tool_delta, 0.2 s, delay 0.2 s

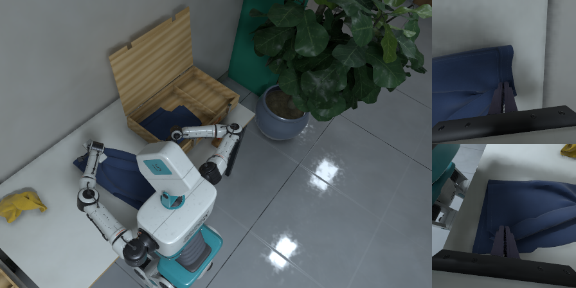R -93 1689 964, -33 84 -44, -80 0 60, 3. L -453 1696 1049, -27 87 40, -71 -46 53, 4. Base. Camera 2528, 11 82 57, 99 -13 0

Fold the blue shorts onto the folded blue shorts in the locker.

R493500501500497500497 L496499504500500499498 B500500500
